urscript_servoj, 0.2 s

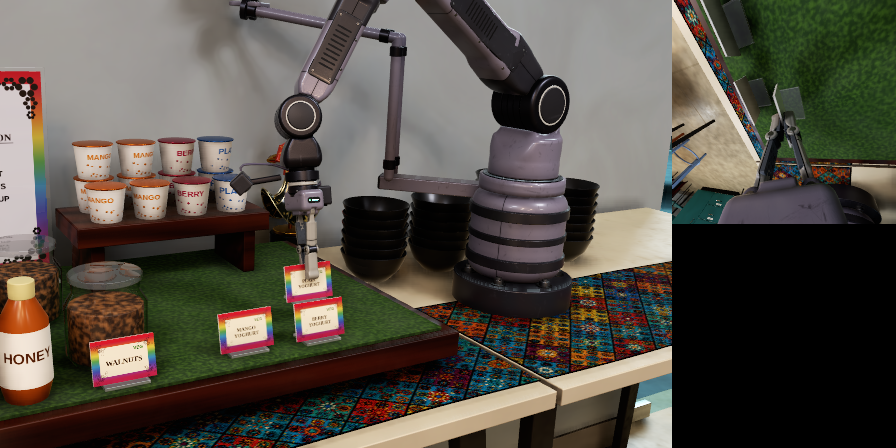R joints 42 48 102 27 31 -21, 373 -269 888, 18 16 -97, -69 -69 -24, 1. Camera 1342 -11 1203, -94 -22 -25, -23 97 4
servoj([0.7291, 0.8387, 1.7867, 0.4797, 0.5426, -0.3586])
rq_move(251)

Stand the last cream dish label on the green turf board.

servoj([0.7226, 0.8334, 1.8010, 0.4877, 0.5330, -0.3614])
rq_move(255)
